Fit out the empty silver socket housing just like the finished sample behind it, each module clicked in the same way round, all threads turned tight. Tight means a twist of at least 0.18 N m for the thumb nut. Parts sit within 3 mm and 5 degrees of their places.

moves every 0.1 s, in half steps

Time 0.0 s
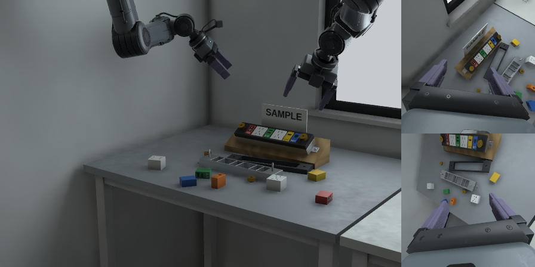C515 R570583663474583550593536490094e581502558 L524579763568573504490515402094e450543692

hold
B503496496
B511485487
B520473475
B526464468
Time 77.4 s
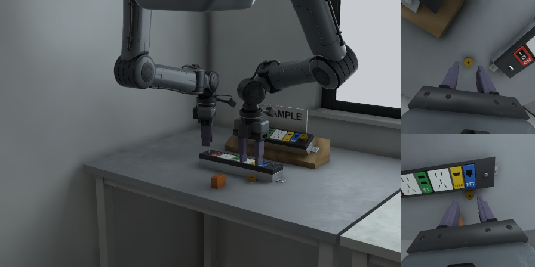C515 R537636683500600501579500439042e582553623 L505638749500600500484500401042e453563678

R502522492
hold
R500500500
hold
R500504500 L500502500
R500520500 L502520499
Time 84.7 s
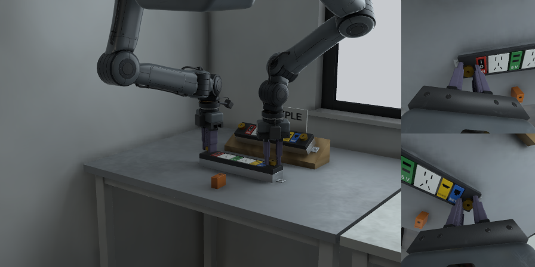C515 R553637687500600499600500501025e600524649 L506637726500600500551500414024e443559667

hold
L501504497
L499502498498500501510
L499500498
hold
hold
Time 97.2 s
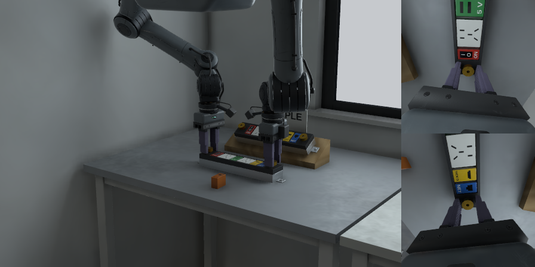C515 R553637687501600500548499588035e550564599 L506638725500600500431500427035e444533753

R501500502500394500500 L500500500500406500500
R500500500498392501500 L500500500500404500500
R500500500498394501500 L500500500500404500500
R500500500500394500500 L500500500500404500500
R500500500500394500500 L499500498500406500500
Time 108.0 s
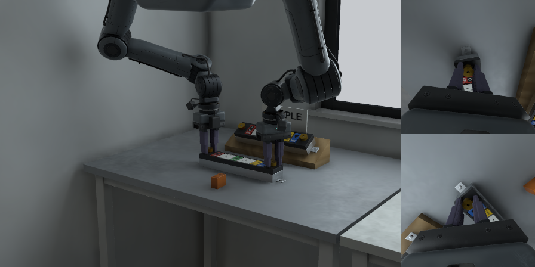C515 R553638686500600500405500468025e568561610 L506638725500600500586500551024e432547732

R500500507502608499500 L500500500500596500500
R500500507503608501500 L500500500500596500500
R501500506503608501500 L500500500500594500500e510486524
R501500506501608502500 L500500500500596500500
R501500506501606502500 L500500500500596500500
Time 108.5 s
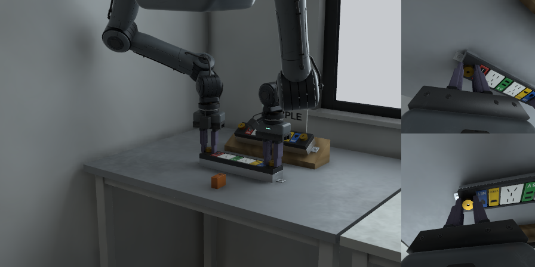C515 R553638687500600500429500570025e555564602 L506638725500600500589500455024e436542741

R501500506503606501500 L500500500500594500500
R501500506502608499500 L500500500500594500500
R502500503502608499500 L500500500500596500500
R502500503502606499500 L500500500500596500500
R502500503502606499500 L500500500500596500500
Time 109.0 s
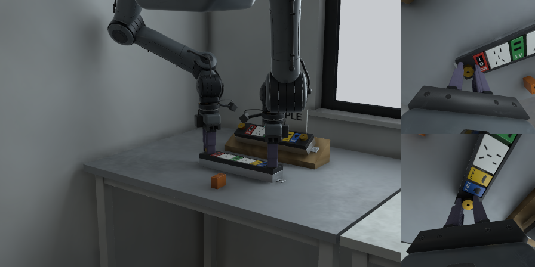C515 R553638687500600499521501598025e548564599 L506638725500600500519500402024e440537747

R502500503502608499500 L500500500500594500500
R502500503502608499500 L500500500500594500500
R502500503502606499500 L500500500500596500500
R502500503502606499500 L500500500500596500500
R502500503502606499500 L500500500500594500500
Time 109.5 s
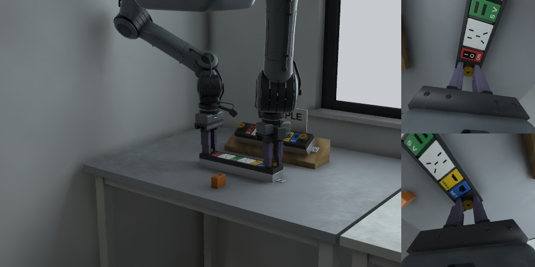C515 R553638687500600499594500535025e543564600 L506638725500600500434500425024e445533753

R502502503502606499500 L500500500500582500500
R500502504502598499510e466496529 L498500501500566500511
R499502503502562499500 L500500500500538500500
R499502503502524499500 L500500500500514500500
hold
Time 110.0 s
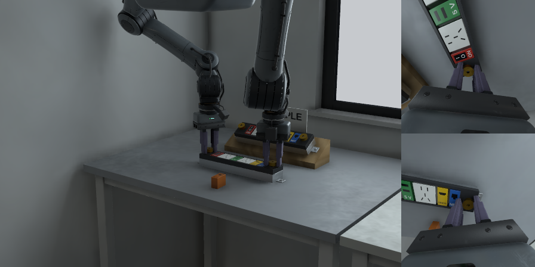C515 R553638687500600500595500469035e537564605 L506639725500600500406500466031e447531755

R500500500500494500500 L501500502500492500500
R502500499500456500500 L501500502500454500500
R502500499500414500500 L502500499500414500500
R500500500500396500500 L500500500500396500500
R500500500500394500500 L500500500500394500500
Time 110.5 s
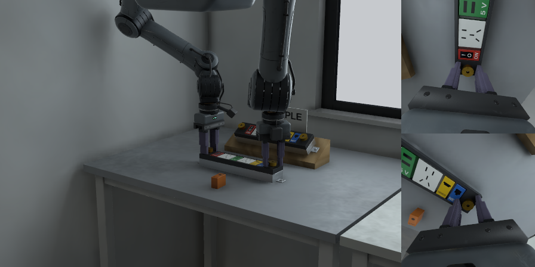C515 R553638687500600499597500522035e541564602 L506638725500600500437499422035e445533753

R500500500500394500500 L501500502500394500500
R500500500500394500500 L500500500500394500500e478522474
R500500500501394502500 L500500500500394500500
R500500500501394502500 L499502498500394500500
R500500500500396500500 L500500500503394501500
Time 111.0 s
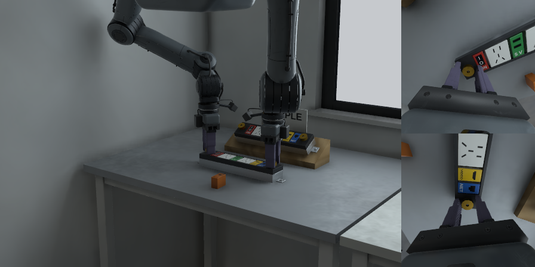C515 R553638687501600500532500595035e546564599 L506639725500600499532499405035e439538746

R500500500500396500500 L500500500501392502500
R500500500500394500500 L502500499500394500500
R500500500498394501500 L500502500500394500500
R500500500498394501500 L500500500500394500500
R501500502501394502500e525498515 L500500500500394500500
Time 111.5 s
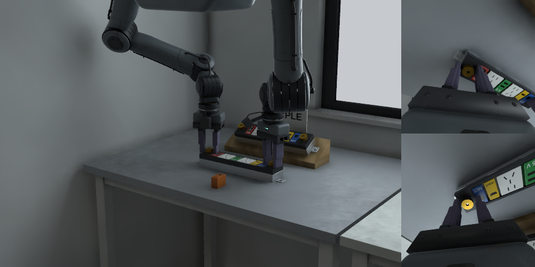C515 R553638687501600500436500577035e551564600 L506639725500600499598500478035e435543739

R500500500500396500500 L500500500500394500500
R502500499498396501500 L501500502500394500500e484524454
R498500501498394501500 L500500500501394502500
R498500501500394500500 L499502498501394502500
R500500500500394500500 L503500501502392499500
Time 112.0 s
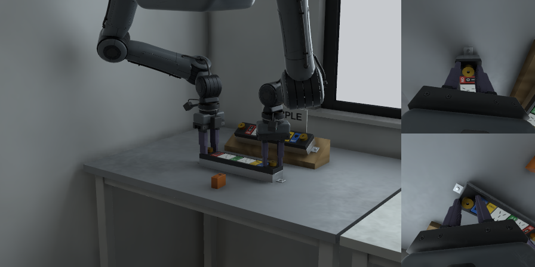C515 R553638687500600501401500486035e561563605 L506639725500600500570500571035e432550726

R500500500498394501500 L500500500500394500500
R500500500498396501500 L500500500500394500500
R500500500500396500500 L500500500500394500500
R502500499500396500500 L502500499500396500500
R502502499498404501482 L500500500500404500482
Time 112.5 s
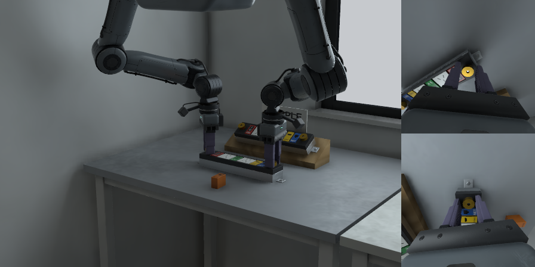C515 R553638687500600500459500409035e575558613 L506639725500600500476500597035e431556708

R500500500498440501500 L500500500500440500500
R500500500500478500500 L500500500501478502500
R498500501
hold
hold
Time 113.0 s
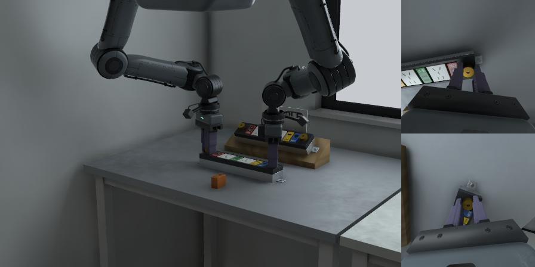C515 R553638687500600500486500401025e579556616 L506639725500600500451500587025e431558702

R498500504501534502500 L501498502502532499500
R498500504501566502490 L501498502502566499500
R499500505500588500500 L501498502500588500490
R499500505500602500500 L503498501500600500500
R499498505501608502500 L503498501500606500500
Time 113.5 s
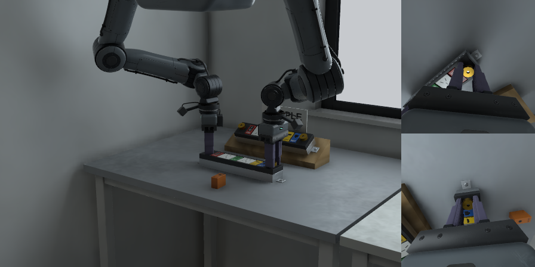C515 R553638687500600499432499427025e570560611 L506639725500600500510500599025e430554716

R499498505503610501500 L502498499500606500500
R499498505502610499500 L502498499500606500500
R499498505500610500500 L502498499500606500500e510478548
R500498504503610501500 L500498500500606500500
R500498504503610501500 L500498500500606500500
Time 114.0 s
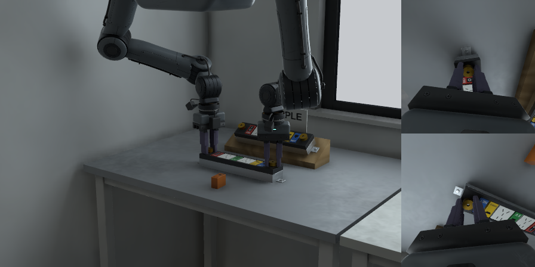C515 R553638687500600500402500519025e557563603 L506639725500600500590500544024e432547732

R500498504501610502500 L500498500498606501500
R500498504500610500500 L500498500498606501500
R500498504502608499500 L500498500500606500500
R500498504502608499500 L500498500500606500500
R500498504503610501500 L500498500500606500500
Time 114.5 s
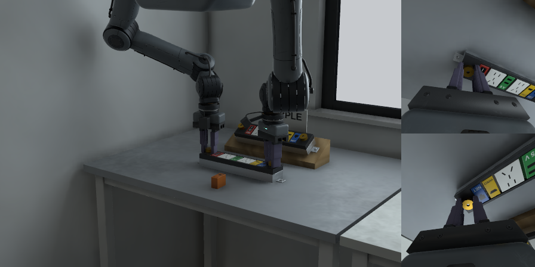C515 R553638687501600500464500593025e549564599 L506639725500600500585500447024e437541742

R500498504503610501500 L500498500500606500500
R500498504503610501500 L500498500500606500500
R500498504502608499500 L500498500500606500500
R500498504502608499500e485500506 L500498500500606500500
R500498504503610501500 L500498500500606500500
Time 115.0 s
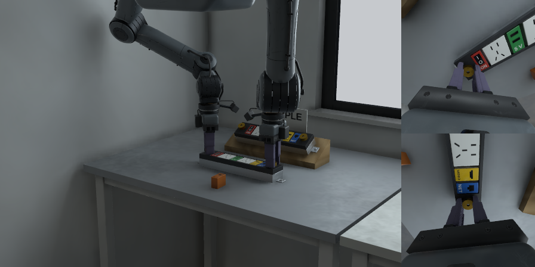C515 R553638687501600499560500580024e544564599 L506639725500600500500500400024e441536749

R500498504503610501500 L500498500500606500500
R500498504502608499500e482500513 L500498500500606500500
R500498504502596499500 L500498500500594500500
R500498504502580499500 L500498500500578500500
R501498502500550500500 L498498501500548500500
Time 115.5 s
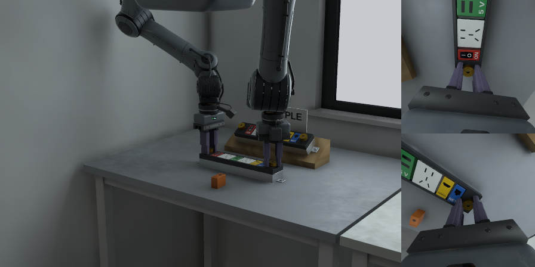C515 R553638687501600499600499503025e539564603 L506639725500600500423500437025e446532754

R502498499500520500500 L500498500
hold
hold
R500498500500530500500 L502498499500528500500
R500498500500554500500 L502498499500554500500
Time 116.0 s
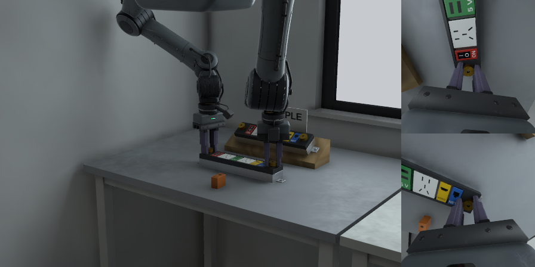C515 R553638687500600499599500486025e538564604 L506639725500600500414500450025e447531755

R500498500500540500500 L500498500500540500500
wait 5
L500496500
hold
hold
R499500498500502500518 L500496500500502500518
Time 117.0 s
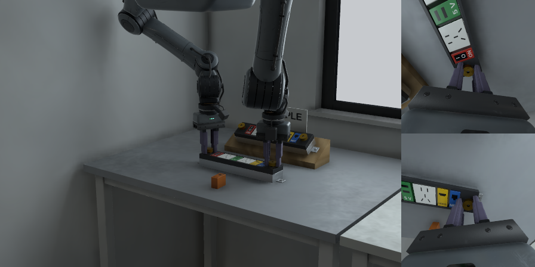C515 R553638687500600500595500470025e536564606 L506639725500600500406500465024e448530756

hold
hold
hold
R500500500
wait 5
L500502500
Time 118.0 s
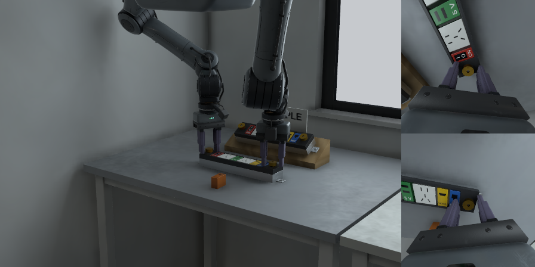C515 R553638687500600500595500469043e536564605 L506638725500600500406500466042e448530756

hold
hold
hold
R500478500 L500478500
R502454499 L502456499
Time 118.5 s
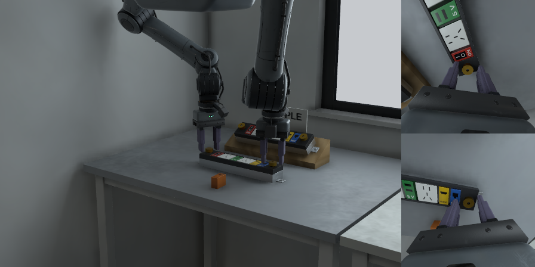C515 R553636687500600500595500469043e537564605 L506637725500600500406500466042e447530756

R508434498 L503438498e492484510
R511424491 L507426491
R515422482e583496476 L513422487
R522428475 L520428483
R536440462 L519450477e538492510
